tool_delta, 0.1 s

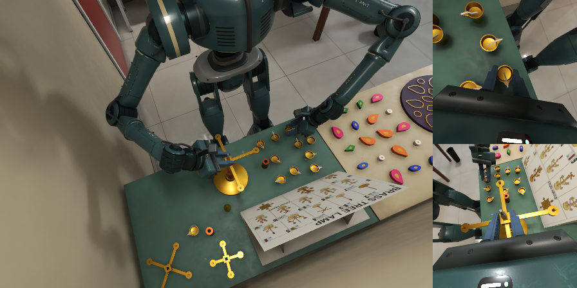R -28 706 296, 69 68 26, 36 -1 -93, 22. L 228 890 497, -54 84 10, 20 0 98, 30. Base. Camera 913, -8 89 45, 100 9 0

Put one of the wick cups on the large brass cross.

R468500529500500500478 L500500500500500500470 B500500500
